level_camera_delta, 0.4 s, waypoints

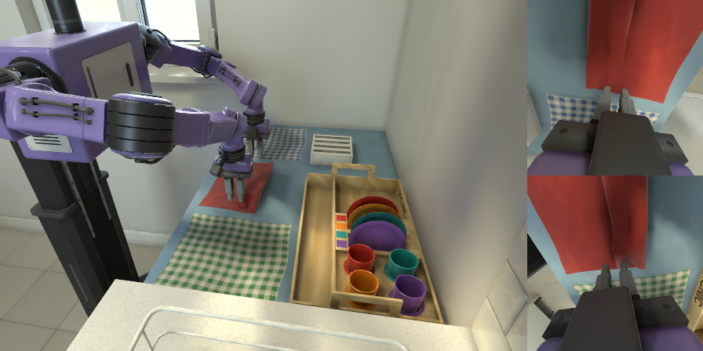R -88 544 751, 1 100 -1, 98 -1 -18, 19. L -37 544 983, 1 100 0, -98 1 18, 19. Base. Camera 1405, -1 54 84, 100 2 0

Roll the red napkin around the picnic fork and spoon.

R456464509500500500507 L454464508500500501507 B500500500
